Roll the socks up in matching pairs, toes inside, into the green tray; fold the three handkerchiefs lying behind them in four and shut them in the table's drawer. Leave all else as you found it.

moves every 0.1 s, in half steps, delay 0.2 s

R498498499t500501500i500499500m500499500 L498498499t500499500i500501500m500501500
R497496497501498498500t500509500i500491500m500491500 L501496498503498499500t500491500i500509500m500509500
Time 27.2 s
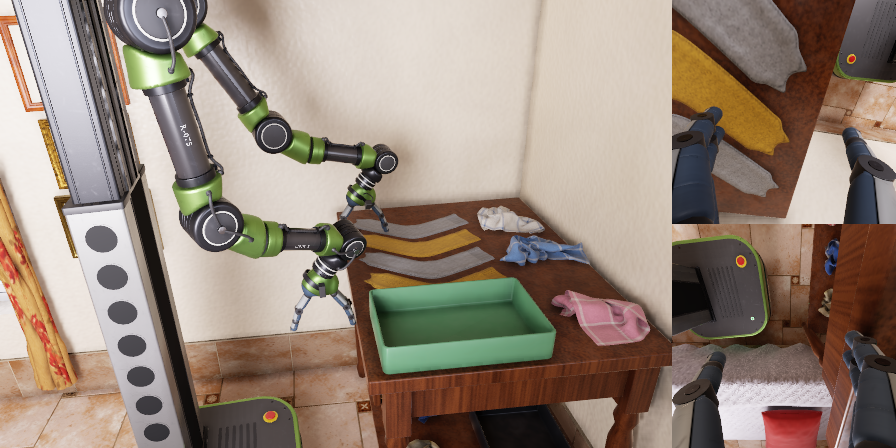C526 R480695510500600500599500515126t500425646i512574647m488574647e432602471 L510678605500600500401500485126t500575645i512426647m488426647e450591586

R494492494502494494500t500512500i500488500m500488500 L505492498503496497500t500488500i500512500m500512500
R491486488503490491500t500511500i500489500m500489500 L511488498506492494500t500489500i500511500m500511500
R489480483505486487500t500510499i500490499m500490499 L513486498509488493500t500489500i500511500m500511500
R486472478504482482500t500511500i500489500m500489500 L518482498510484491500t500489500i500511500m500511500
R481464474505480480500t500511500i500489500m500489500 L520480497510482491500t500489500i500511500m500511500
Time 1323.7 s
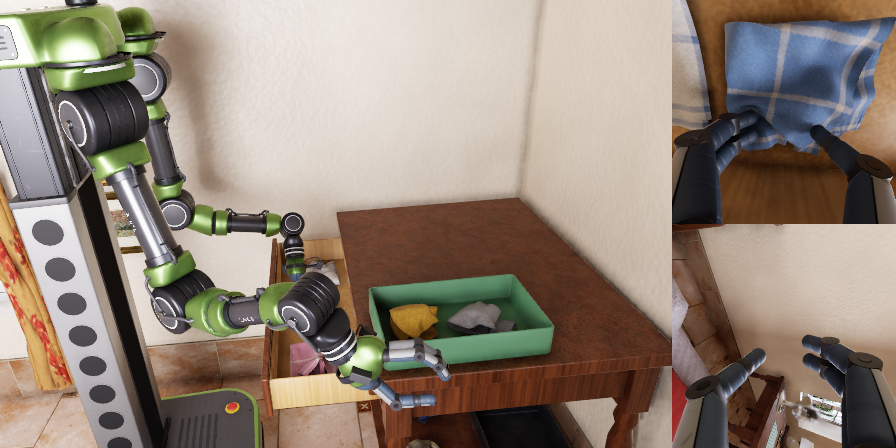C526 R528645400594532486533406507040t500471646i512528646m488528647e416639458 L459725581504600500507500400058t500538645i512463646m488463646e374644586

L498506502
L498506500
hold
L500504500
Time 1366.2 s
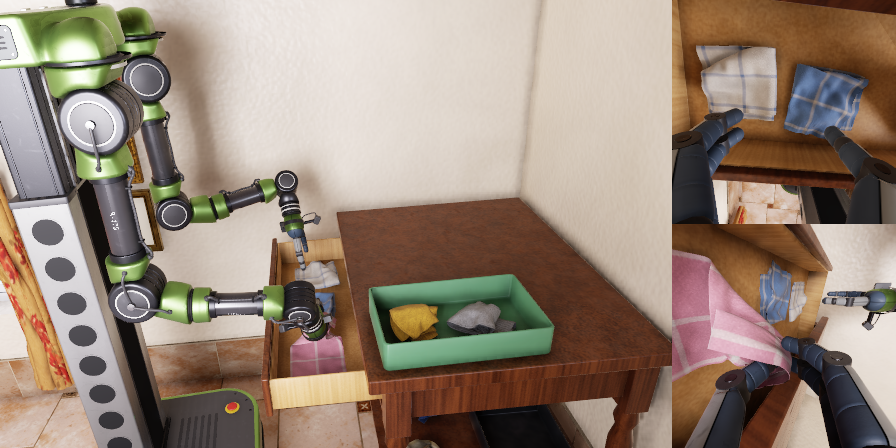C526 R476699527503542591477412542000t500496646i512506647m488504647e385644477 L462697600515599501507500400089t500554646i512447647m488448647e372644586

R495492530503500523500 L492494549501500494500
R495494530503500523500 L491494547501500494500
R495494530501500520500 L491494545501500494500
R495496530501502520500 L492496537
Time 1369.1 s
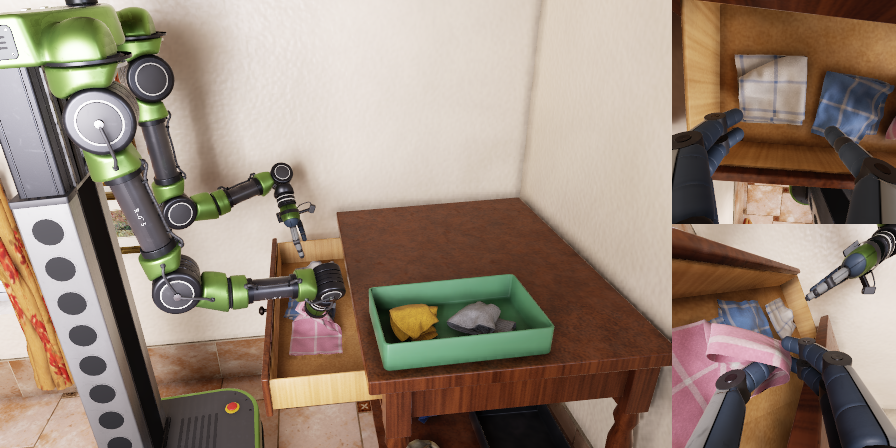C526 R473698550487535593529412538000t500496646i512506647m488503647e404643481 L460696616521598501507500400089t500554646i512447647m488448647e374644587

R501502470
R501502470500498500500
R501504470
R501506470
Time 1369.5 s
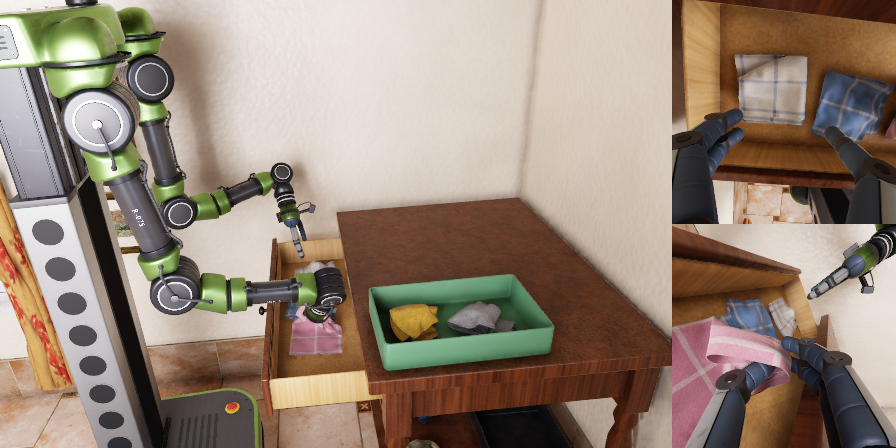C526 R474698545487535593529412538000t500496646i512506647m488503647e404643480 L460696616521598501507500400089t500554646i512447647m488448647e374644587

R500506472
R500508472
R500508472500498500500
R500510472
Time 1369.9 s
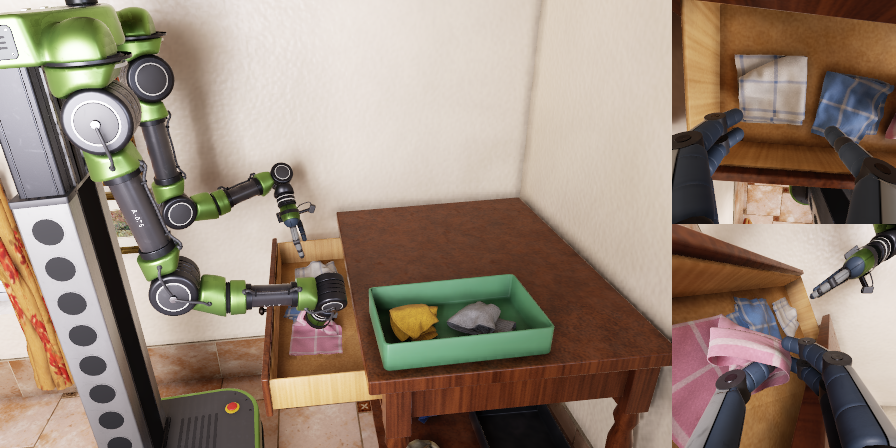C526 R474699540486535593528412538000t500496646i512506647m488503647e404643480 L460696616521598501507500400089t500554646i512447647m488448647e374644587

R502510472
R500512472
R500514474
R500512476
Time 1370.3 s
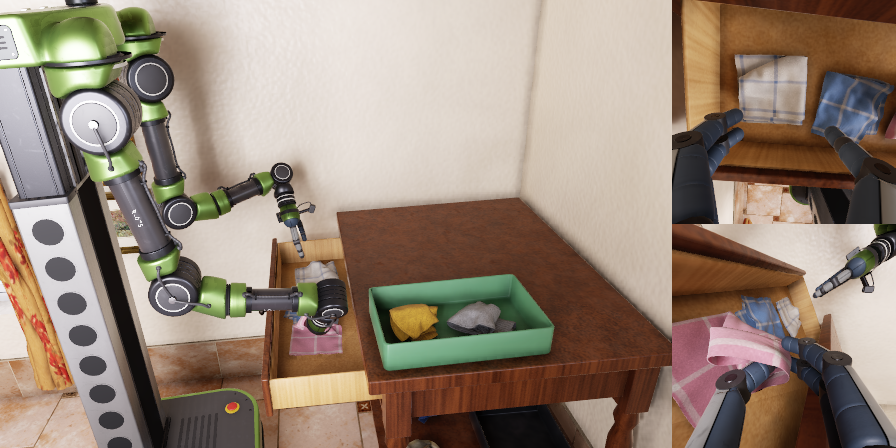C526 R474701536486535592528412538000t500496646i512506647m488503647e404643479 L460696616521598501507500400089t500554646i512447647m488448647e374644587

R501512480
R500508484498498500500
R500506490
R499502494
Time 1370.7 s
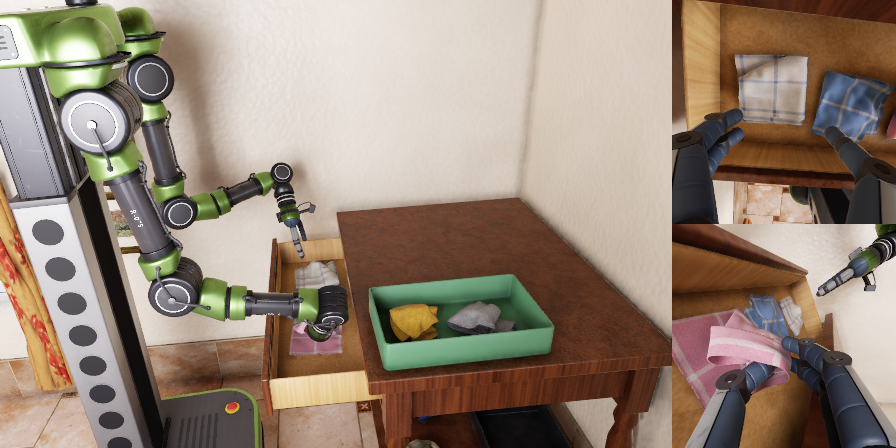C526 R474703532486535592528412538000t500496646i512506647m488503647e405643479 L460696616521598501507500400089t500554646i512447647m488448647e374644587

hold
hold
hold
R500498500500500498500
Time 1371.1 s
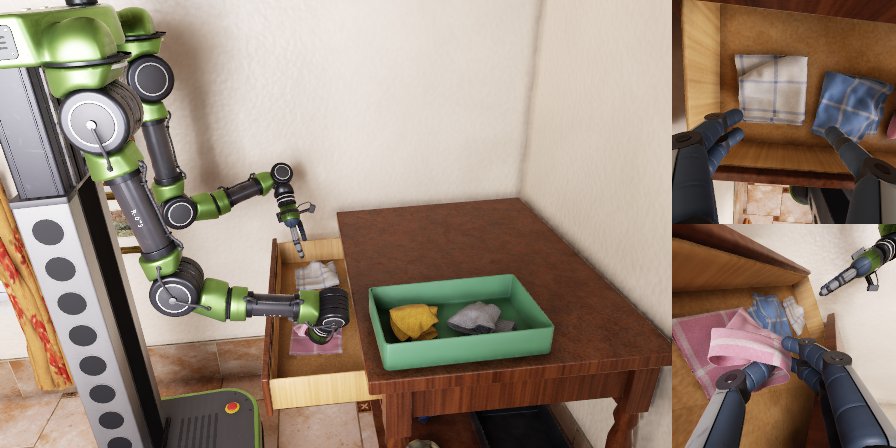C526 R475704531485536592527412539000t500496646i512506647m488503647e405643479 L460696616521598501507500400089t500554646i512447647m488448647e374644587

R500498498501502496500
R503498494499504492500
R505496491498506486500
R508496487497508481500
R512496486495508477500
R513496484496510473500
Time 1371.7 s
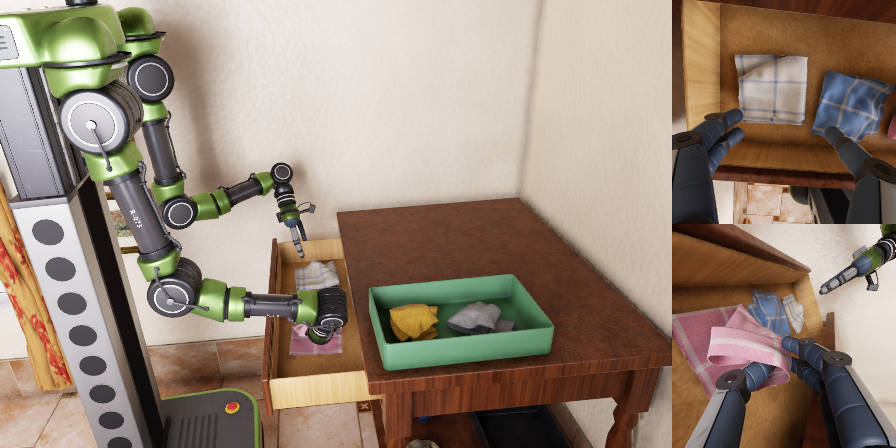C526 R475704531488537592525411539000t500496646i512506647m488503647e404643478 L460696616521598501507500400089t500554646i512447647m488448647e374644587

R515496484494510471500
R515496484494510471500
R514498486494510471500
R514498486494512471500
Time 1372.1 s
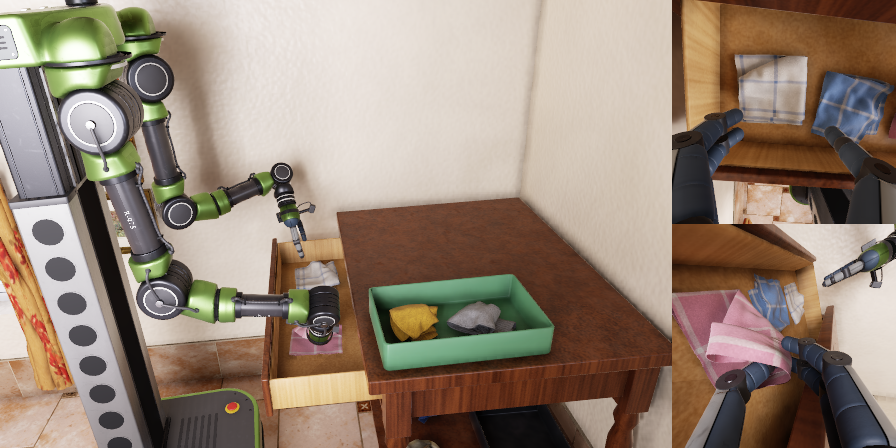C526 R478703528497540592515410540000t500496646i512506647m488503647e398644478 L460696616521598501507500400089t500554646i512447647m488448647e374644587

R512498486494512471500
R514498488494512471500
R512500488494510471500
R514500490494510471500
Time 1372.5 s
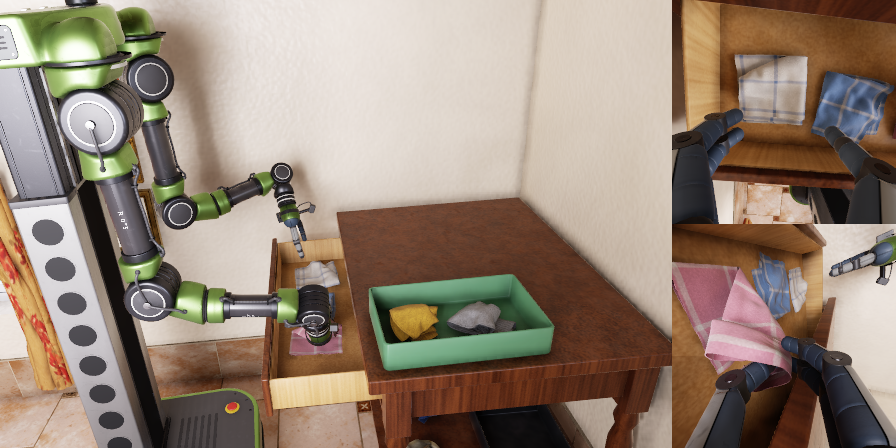C526 R480703526509543590503410542000t500496646i512506647m488504647e392644477 L460696616521598501507500400089t500554646i512447647m488448647e374644587

R514504490492510472500
R513508492492512472500
R511514494492512474500
R511516494492510474500
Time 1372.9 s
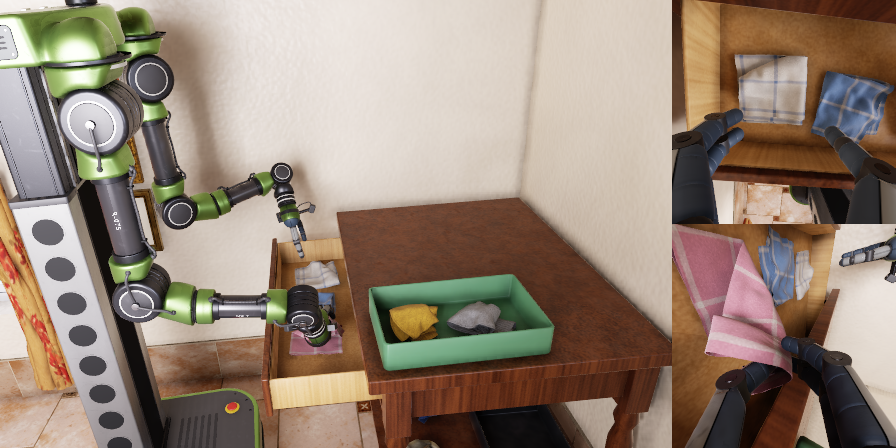C526 R483703524520543588492411546000t500496646i512506647m488504647e386644477 L460696616521598501507500400089t500554646i512447647m488448647e374644587

R509516495493508479500
R509514495495506483500
hold
R502504498499504494500
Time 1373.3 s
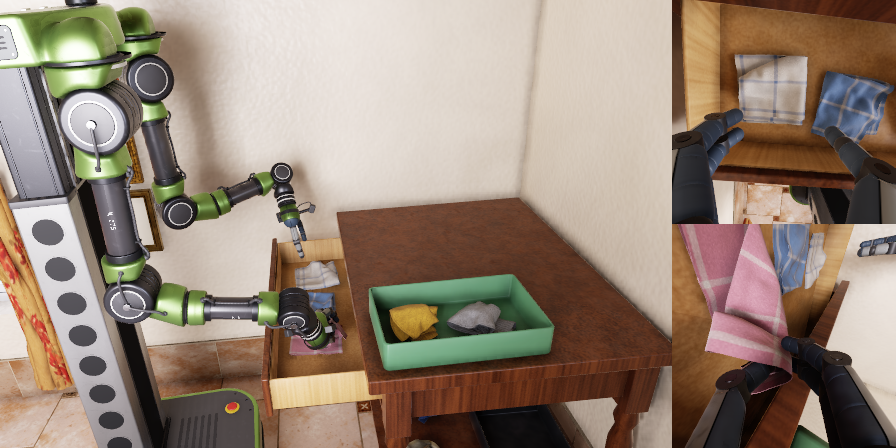C526 R485706523530544585483415550000t500496646i512506647m488504647e382644476 L460696616521598501507500400089t500554646i512447647m488448647e374644587

R498502500
hold
hold
hold
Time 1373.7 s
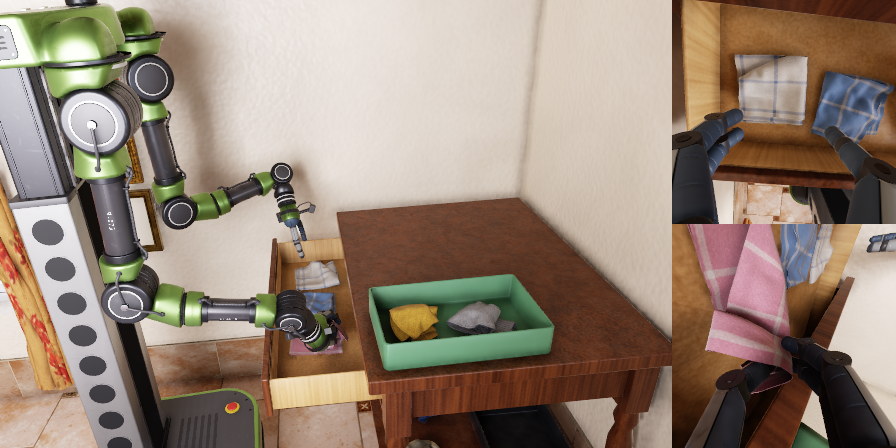C526 R486707523534543583480417552000t500496646i512506647m488504647e381644476 L460696616521598501507500400089t500554646i512447647m488448647e374644587

R498502502500498502500
R495508503499496504500
R493514505497494506500
R491518507497492510500
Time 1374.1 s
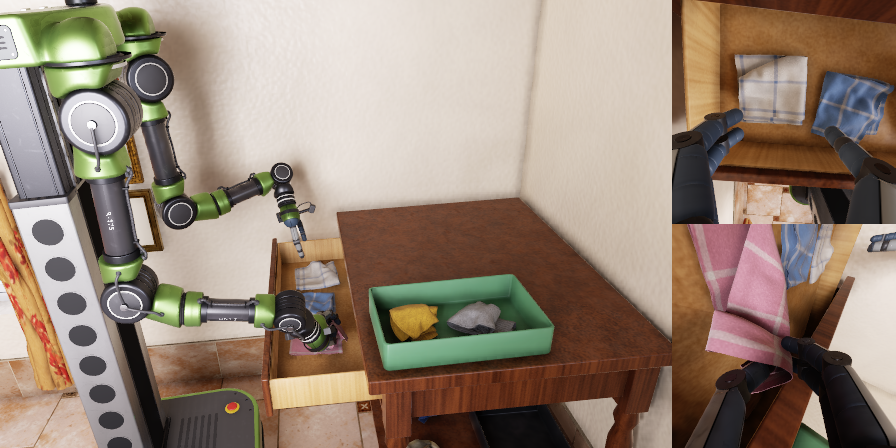C526 R486707523534544583480417552000t500496646i512506647m488504647e381644476 L460696616521598501507500400089t500554646i512447647m488448647e374644587

R489520506496492512500
R489522508498492512500
R487522508498490514500
R486520510498490514500
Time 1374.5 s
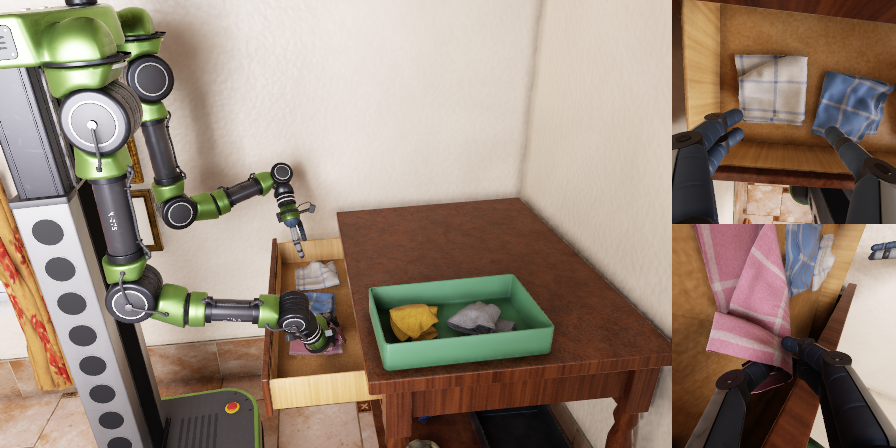C526 R484710524528547584482417552000t500496646i512506647m488504647e383644476 L460696616521598501507500400089t500554646i512447647m488448647e374644587

R486518510498490514500
R486516510498490514500
R486516510498490514500
R486514510498490514500
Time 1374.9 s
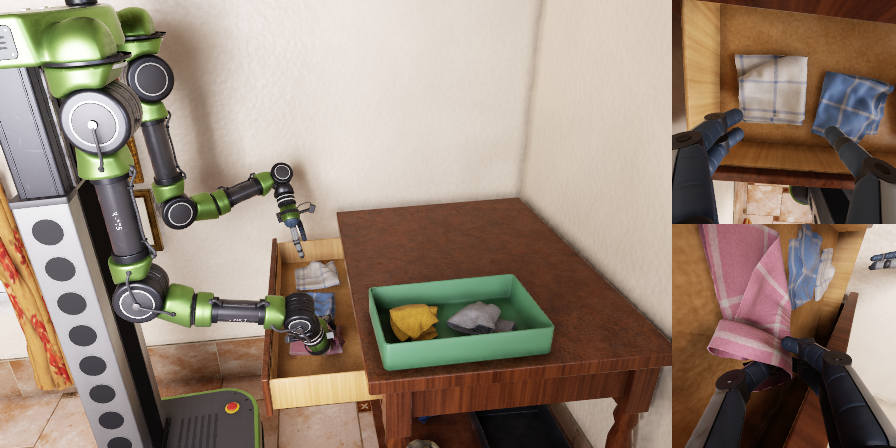C526 R482714526521549585486416552000t500496646i512506647m488504647e387644477 L460696616521598501507500400089t500554646i512447647m488448647e374644587

R488512510498490514500
R488512510498490514500
R488510510498492514500
R488510510498492512500
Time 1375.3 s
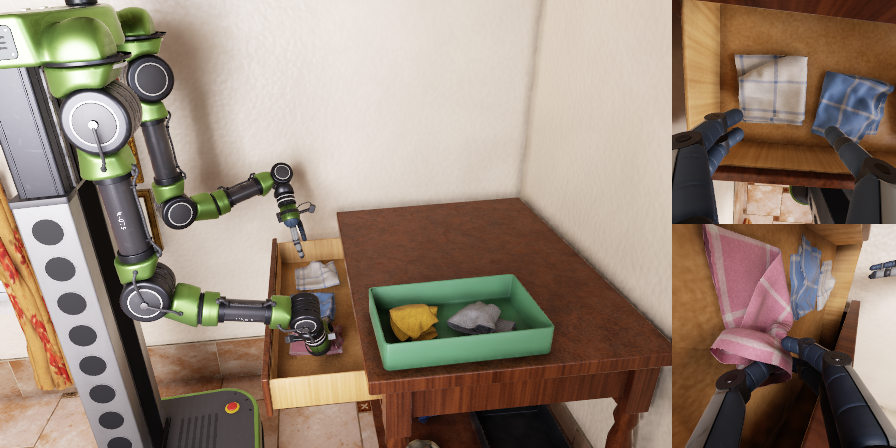C526 R480716527513551585489416552000t500496646i512506647m488504647e390644477 L460696616521598501507500400089t500554646i512447647m488448647e374644587

R491506509498492510500
R491506507499494508500
R493502505499496506500
hold
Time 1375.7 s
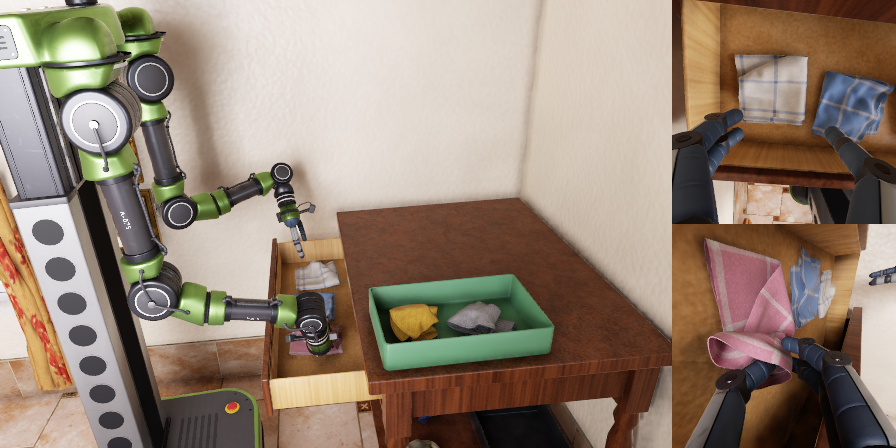C526 R479718529505553585493415553000t500496646i512506647m488504647e394644478 L460696616521598501507500400089t500554646i512447647m488448647e374644587

hold
hold
R497494504498500502500
R495486507494500501500
R494478513491498503500
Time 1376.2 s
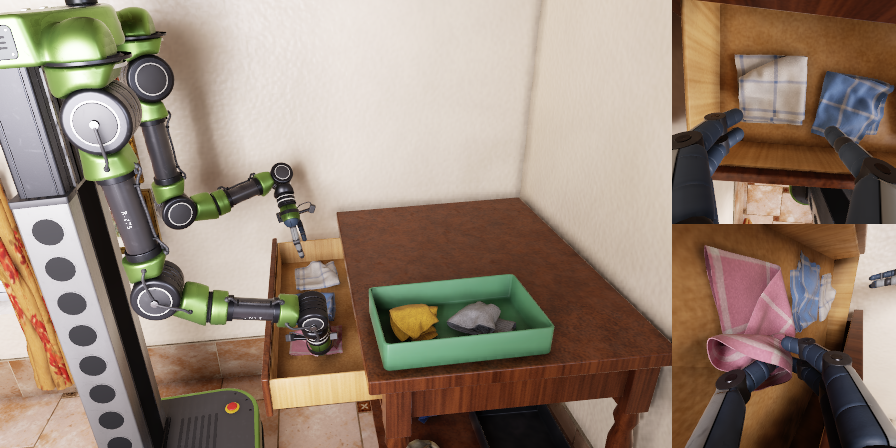C526 R478718530503553585494415553000t500496646i512506647m488504647e395644478 L460696616521598501507500400089t500554646i512447647m488448647e374644587

R491472517488498502500
R491466521485496504500
R490462527483496505500
R489460531481496507500
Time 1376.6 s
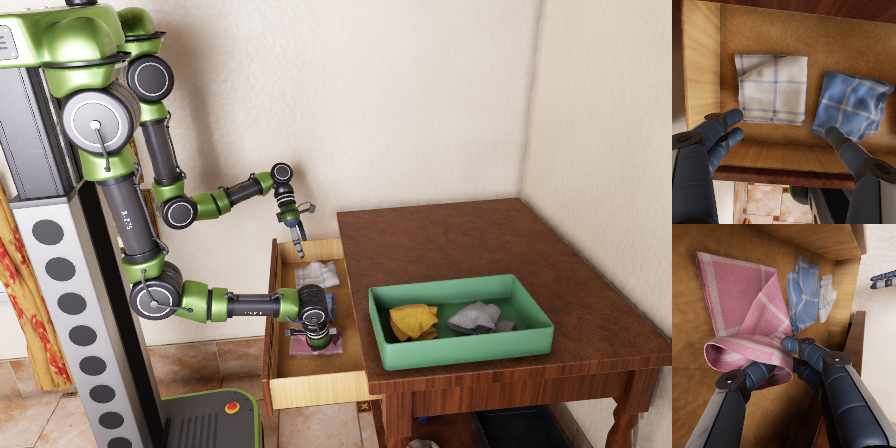C526 R477716531502556583494418556000t500496646i512506647m488504647e394644478 L460696616521598501507500400089t500554646i512447647m488448647e374644587

R489462533479496507500
R489468535479496507500
R491474535479496505500
R493478535477498503500
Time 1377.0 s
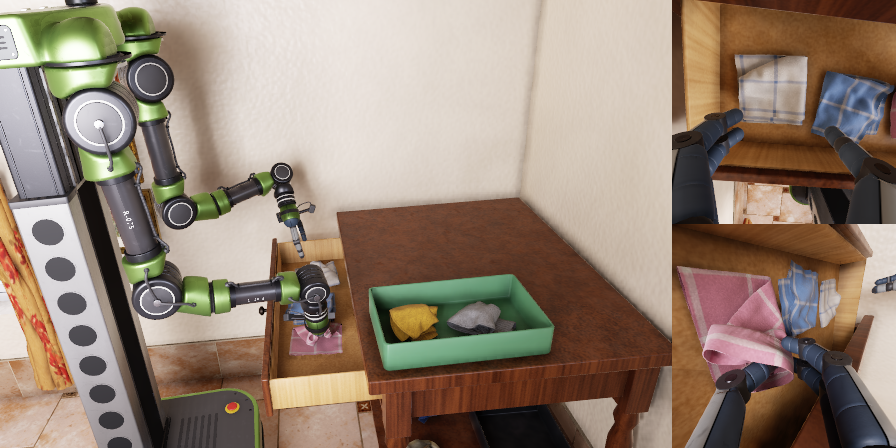C526 R476710535499564577496423564000t500496646i512506647m488504647e395644479 L460696616521598501507500400089t500554646i512447647m488448647e374644587

R493482535478498501500
R493482535478498501500
R492484537478498499500
R492486537478498499500
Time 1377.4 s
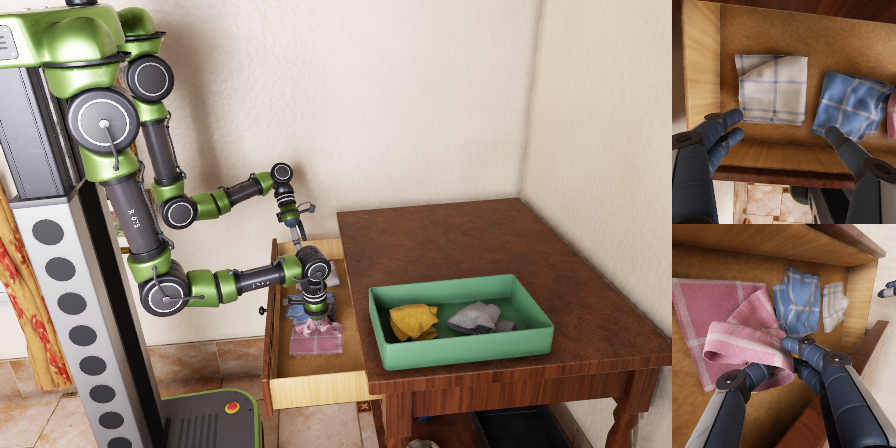C526 R475707541496573568496432573000t500496645i512506647m488504647e398644481 L460696616521598501507500400089t500554646i512447647m488448647e374644587

R492486537476498498500
R492488537476498498500
R492490537476498498500
R492492537478500499500
